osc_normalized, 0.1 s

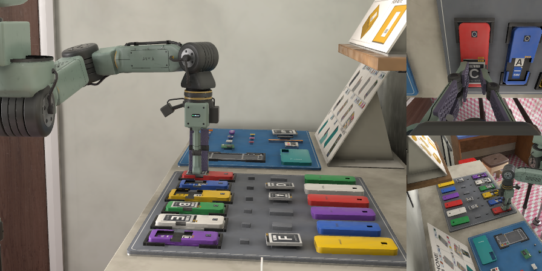R 586 134 39, 0 0 -100, -14 -99 0, 20. Base. Camera 551 -1239 369, 3 98 -19, 100 -3 1

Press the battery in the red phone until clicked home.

[0.000, 0.000, -0.021, 0.000, 0.000, 0.000, 0.67, 0.000, 0.000, 0.000]
